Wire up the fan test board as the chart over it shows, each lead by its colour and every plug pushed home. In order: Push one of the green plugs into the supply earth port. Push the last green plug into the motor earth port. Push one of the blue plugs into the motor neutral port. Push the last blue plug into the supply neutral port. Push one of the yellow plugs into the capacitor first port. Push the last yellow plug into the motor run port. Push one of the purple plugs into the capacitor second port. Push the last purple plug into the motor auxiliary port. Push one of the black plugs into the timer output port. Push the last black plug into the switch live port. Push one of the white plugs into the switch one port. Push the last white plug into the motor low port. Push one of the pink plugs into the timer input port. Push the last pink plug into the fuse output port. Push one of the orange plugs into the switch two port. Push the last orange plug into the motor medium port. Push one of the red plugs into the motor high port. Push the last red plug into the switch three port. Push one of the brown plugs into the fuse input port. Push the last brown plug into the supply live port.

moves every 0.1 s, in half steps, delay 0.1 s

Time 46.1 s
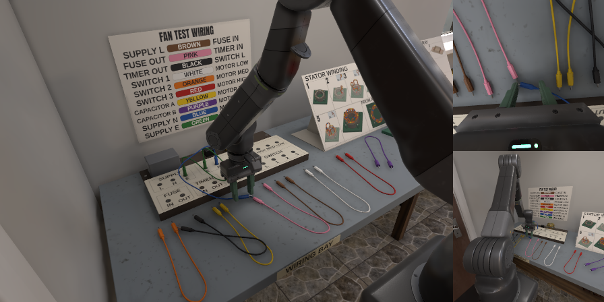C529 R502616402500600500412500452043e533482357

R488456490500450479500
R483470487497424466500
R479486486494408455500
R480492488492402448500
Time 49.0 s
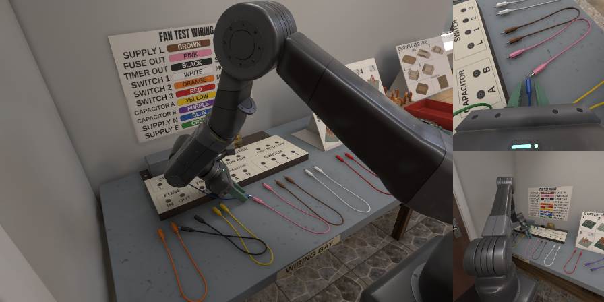C529 R503619403562578511517500402011e511504356

hold
hold
hold
R500478500
R498454499
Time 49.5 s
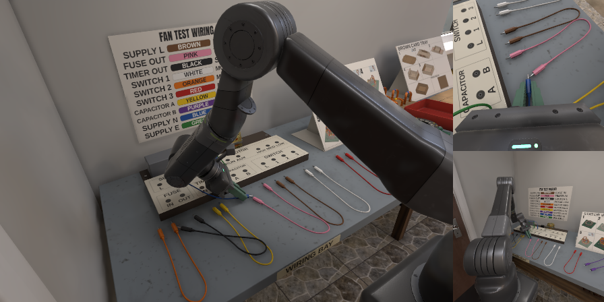C529 R503619403562578511517500402011e511504356

R492424500503502503500
R485402502511504505500
R469390508525514513500
R451390513542524522500
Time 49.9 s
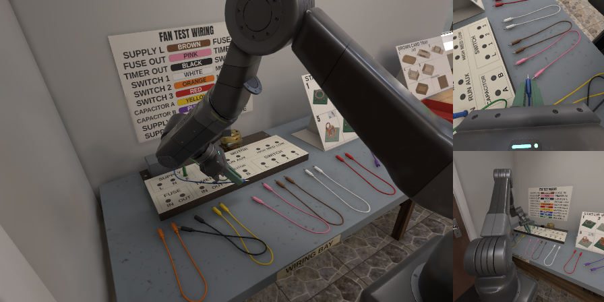C529 R498598404558580515512510401011e518491350

R439394518555536532500
R432402518564546539500
R430416520566552546500
R430432520565556550500
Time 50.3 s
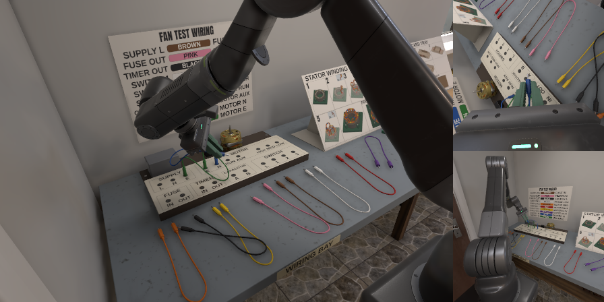C529 R486579408545583533480546413011e522484344

R432450520562560553500
R432468518559562554500
R432490520556562558500
R430506520554560559500
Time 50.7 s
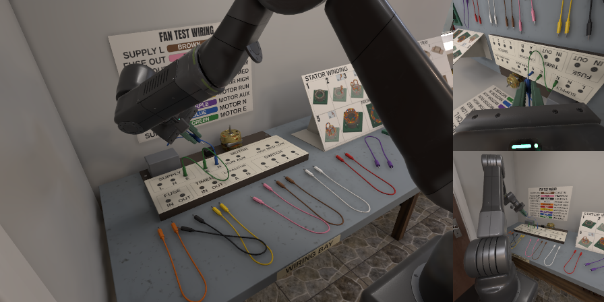C529 R470570412533578553429558460011e522483339

R427528521550556560500
R423546522545552561500
R423566522538546557500
R429580523531536551500
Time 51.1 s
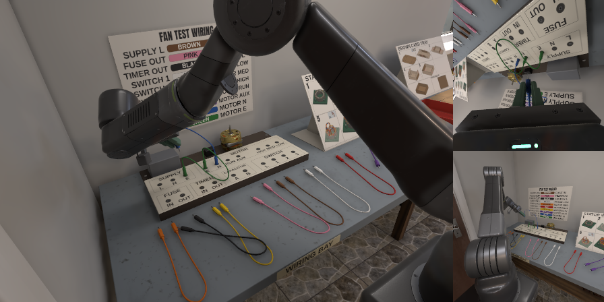C529 R454578417526570567404525511011e512493340

R452586524521524535500
R477584523511512520500
R496572520504504509500
R504558516
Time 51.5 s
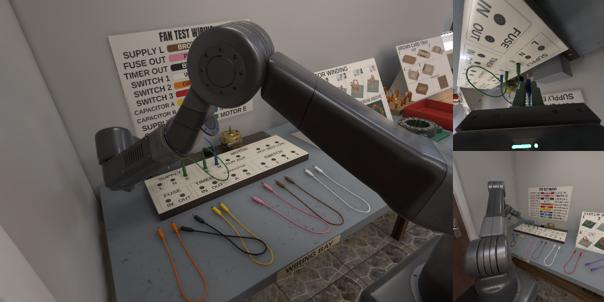C529 R444596422522566572404501528011e502509343

R506540510
R505524505500500500500
hold
R504502501
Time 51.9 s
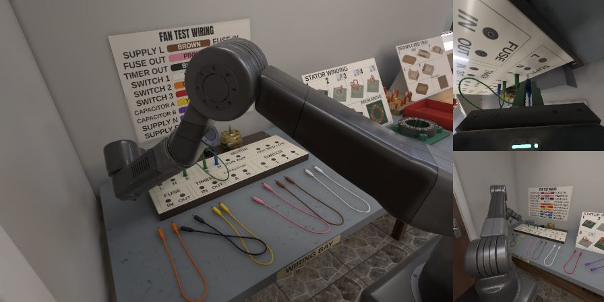C529 R445603424522566572404500528011e500514346

hold
hold
hold
hold
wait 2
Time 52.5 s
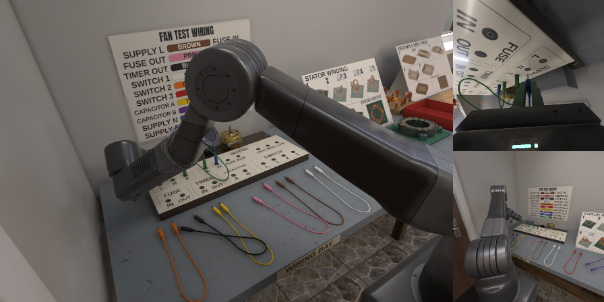C529 R445604424522566572404500528011e500515346

hold
R502504499501500502500
R501512498
R501518498
R502516499
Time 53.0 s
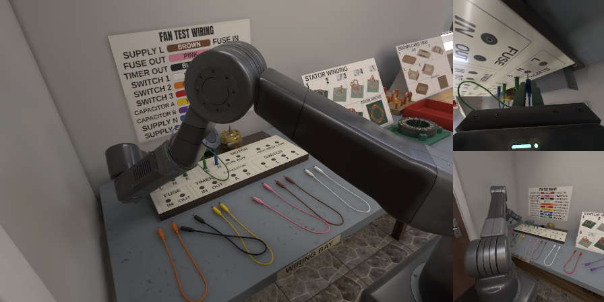C529 R445606424521566572404499528011e499515346

R502516499
R502518499499500502500
R504522501498500501500
R504522501
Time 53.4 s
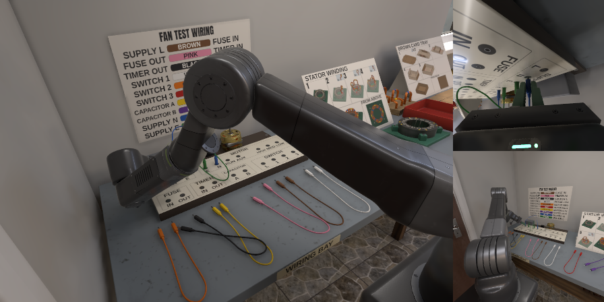C529 R445609424521565573404499528011e498518346

R504520501496500501500
hold
R502504499498500501500
R502498499500500500500
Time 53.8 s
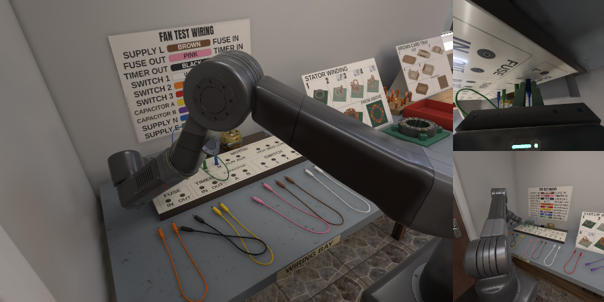C529 R445610424521565573404499529011e498519347

hold
hold
R502498499499500502513
hold
hold
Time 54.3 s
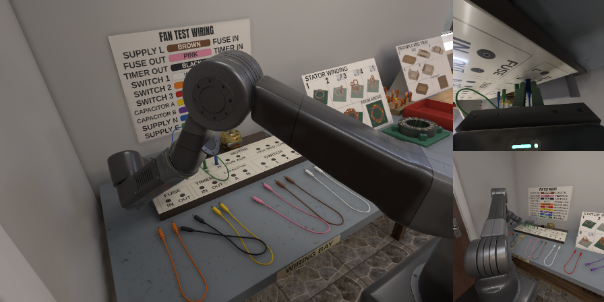C529 R445610424521565573404499529011e498519347

hold
hold
R502496499500500500500
R502494499
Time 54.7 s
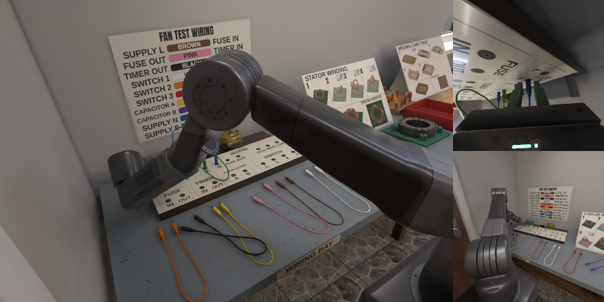C529 R445610424521565573404499529024e498518347

R500484492
R498466485
R496436478
R496410476
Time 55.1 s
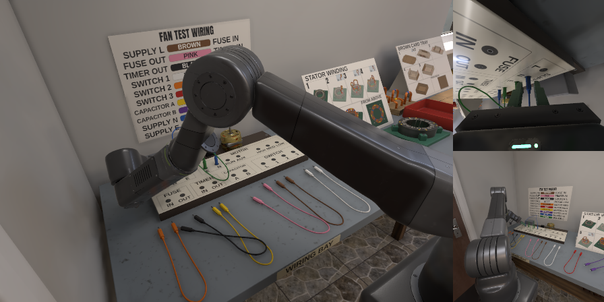C529 R444605422521565573404499529024e499514344

R502394480501496496500
R510394486501490488500
R526416482504476472500
R538444476504460455500
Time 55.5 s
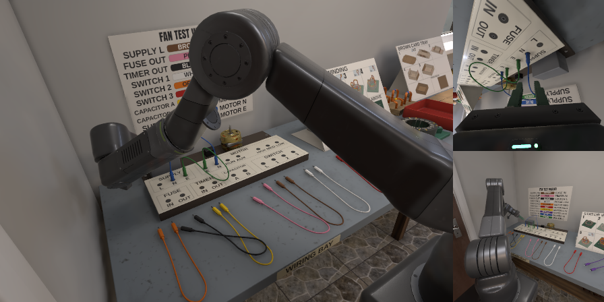C529 R444586418520564574403502525024e504504341

R546468469506448443500
R548480470508440434500
R548488470508436427500
R546492469507434425500
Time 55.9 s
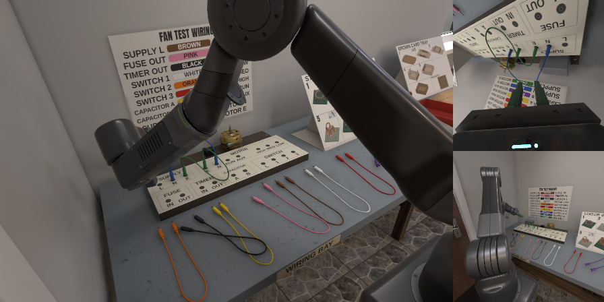C529 R454577412513551585413547485024e513490335

R544496471507434423500
R544500471508432421500
R544506471508432419500
R546508471508432419500
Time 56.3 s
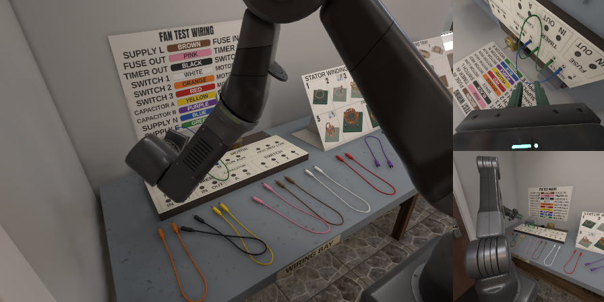C529 R463577405496543590469585458024e521481334

R546514471511432418500
R546520471511430418500
R544528469511430418500
R547534468513430418500
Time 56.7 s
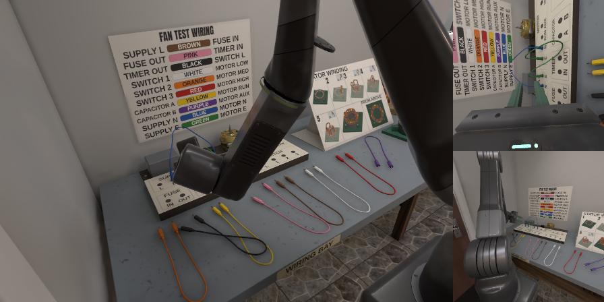C529 R472581399477545586545584469024e530475337

R549540466512430420500
R554548465512430420500
R557556462511430424500
R557562462510432430500
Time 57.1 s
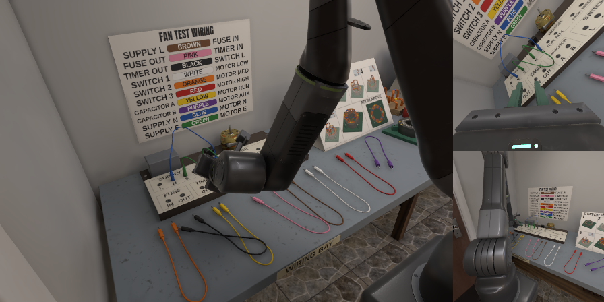C529 R481589392465554577587548506024e535473341

R552560465506444443500
R544552471502456455500
R531536478500470471500
R521520485501482484500
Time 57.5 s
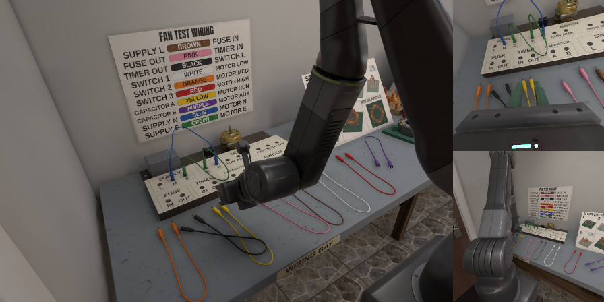C529 R493603384461568563587504549024e538475349

R510510493
R503502497499498498500
hold
R502498501
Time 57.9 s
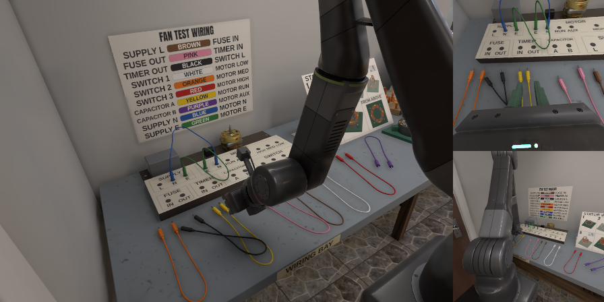C529 R494605383461570560584500554024e538475350

hold
hold
R492510512500500500496
R485522525
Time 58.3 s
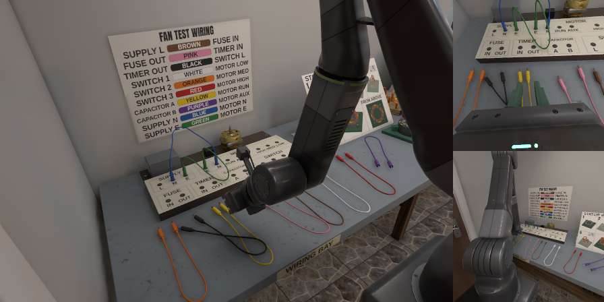C529 R494605383461570560584500554024e538475350

R479536538500498500500
R476544541
R479544536500498500500
R487536523500498500500
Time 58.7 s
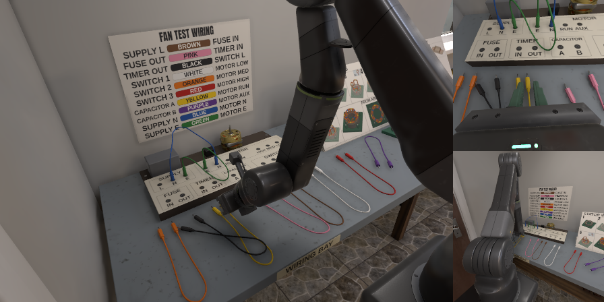C529 R489615392461570560584500555020e532484360

R495524511
R499514504500500500480
R500506500
R499502498
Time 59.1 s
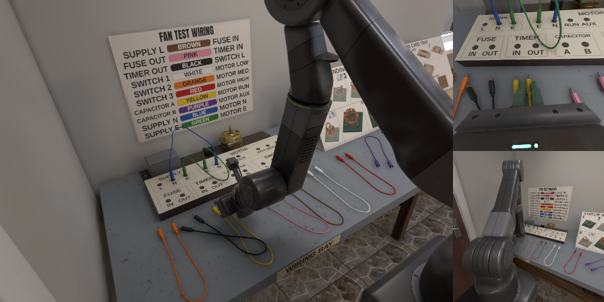C529 R488618393461570560583500555011e530487362

hold
hold
R499484498
R501460498
R506430502497504503500
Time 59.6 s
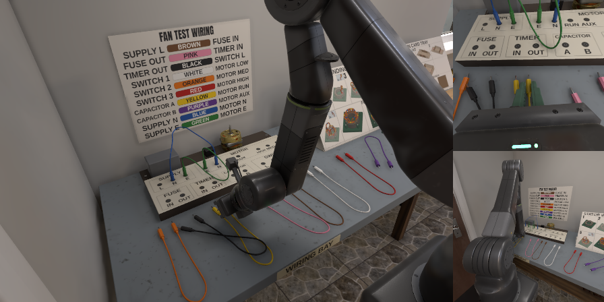C529 R487616393461570559583500555011e532484360

R510414507491512508500
R517420521476532518500
R521438537459552528500
R520456545446564537500
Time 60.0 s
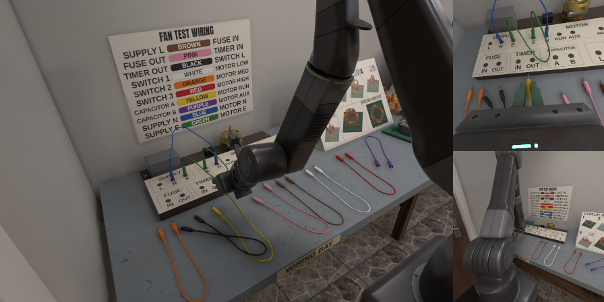C529 R489602395463573558589510545011e543473353

R520468545440572543500
R519476543437574545500
R518480538435572544500
R516482538434570543500
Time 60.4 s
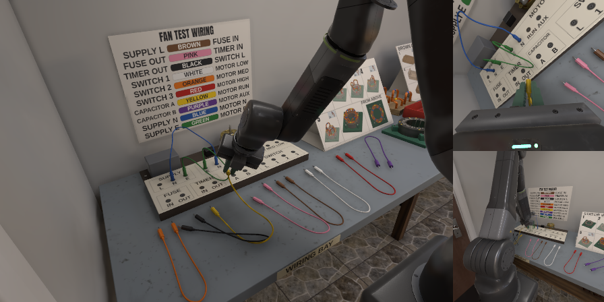C529 R493594405465584542588545485011e554468353

R516482538432570543500
R518486540427570544500
R519486543425568545500
R518490547427564544500
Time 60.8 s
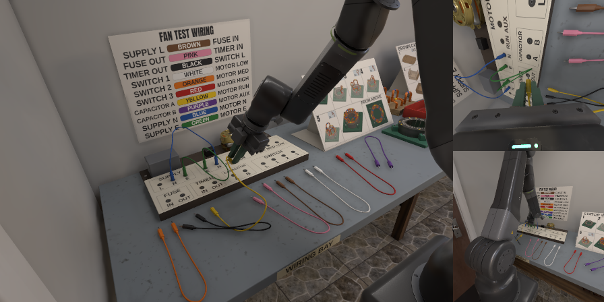C529 R497591414453586518547542422011e561469360

R516498546434556542500
R505522535452540530500
R493542523472524517500
R487554509488510507500
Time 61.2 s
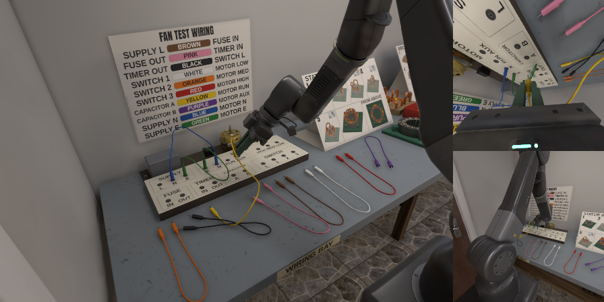C529 R499591423433574502502505400011e565476373

R487552501
R490538497
R494522498
R498510499
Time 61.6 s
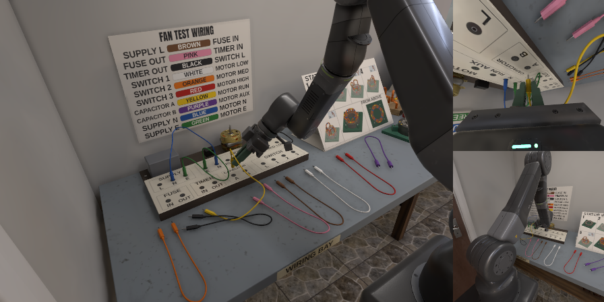C529 R497602425431572501498500400011e560484380

hold
hold
hold
hold
hold
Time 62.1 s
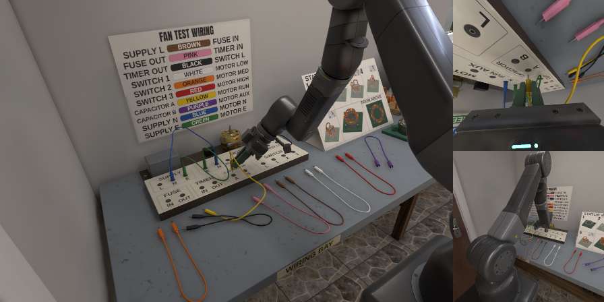C529 R496603425431572501498500400011e559485381

R499498496
R499498496499502502500
hold
R501498498500500500500
hold
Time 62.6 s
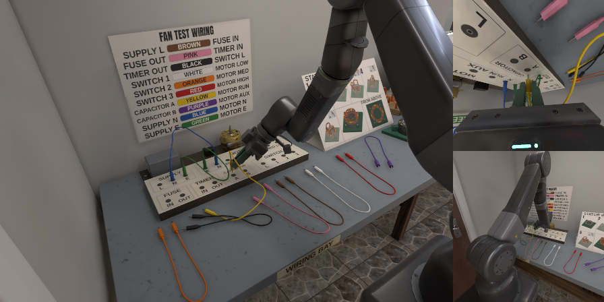C529 R496603425430572502497500400011e559484381

hold
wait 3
R504504499503500503500
R509510498505500504500
R507512498
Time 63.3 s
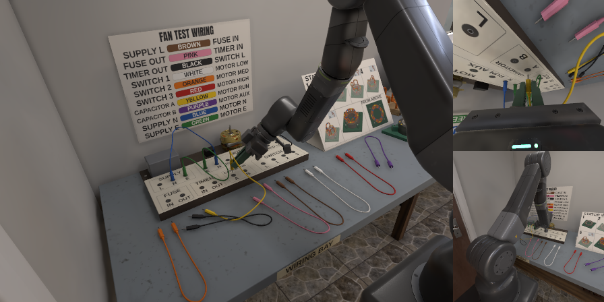C529 R496604425430571502497500400011e559485381

R502510499
R501510498
R501512498
R501514498
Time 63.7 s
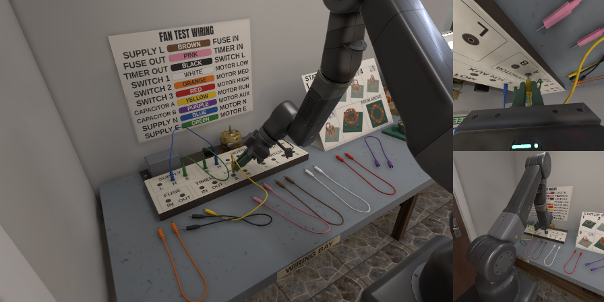C529 R497606425429571503497502400011e558486382

R501518498
R498522499
R498522499499500496500
hold
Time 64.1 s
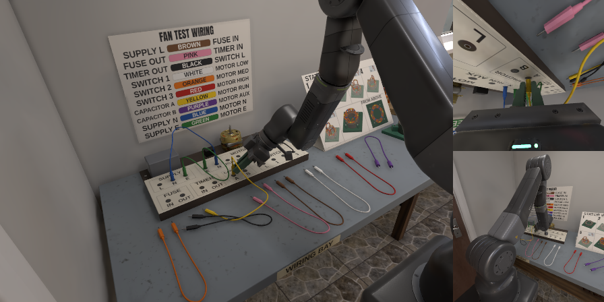C529 R497609425429570503497502400011e557488384

hold
R501504498501500498500
R502498499
R502498499500502500500
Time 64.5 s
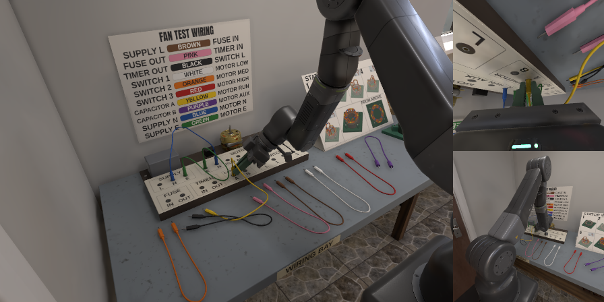C529 R497610425429571503498502400011e557489384

hold
hold
R502498499501500498513
hold
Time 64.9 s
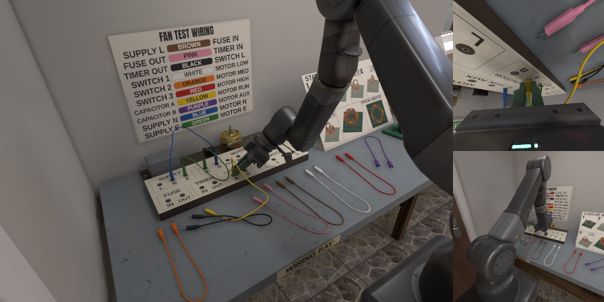C529 R497610425429570503497501400011e557489384

hold
hold
R502496499
R509484498
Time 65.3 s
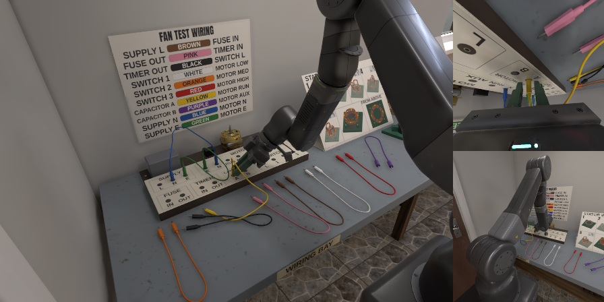C529 R497610425430571503497502400024e557488384

R517468499
R532438497501500502500
R547414497
R554402494499502502500
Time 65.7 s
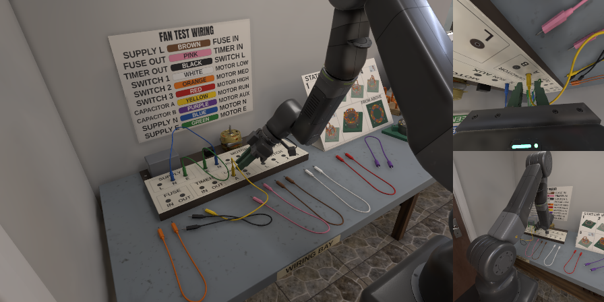C529 R501603425429571504497502400024e562483380

R548406491495506503500
R528432483490516507500
R505462474484530512500
R488490470479540515500
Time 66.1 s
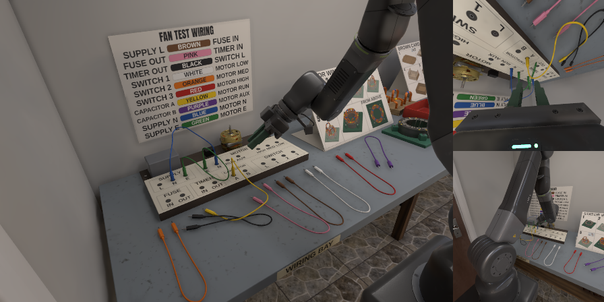C529 R510584423427569506491498400024e573471369

R482508468479548515500
R482516470480550513500
R483516472480550511500
R486516475481548507500
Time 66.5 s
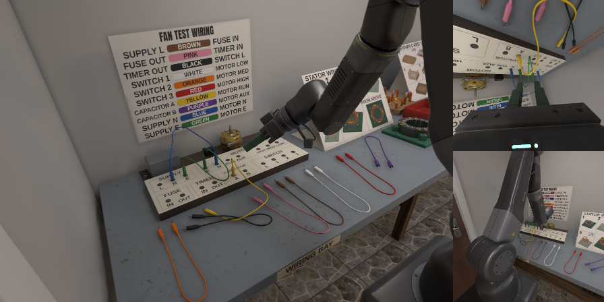C529 R507584417425562521460481410024e566469362

R488514476482546505500
R490512476481546507500
R490512476479546507500
R490512478479546509500
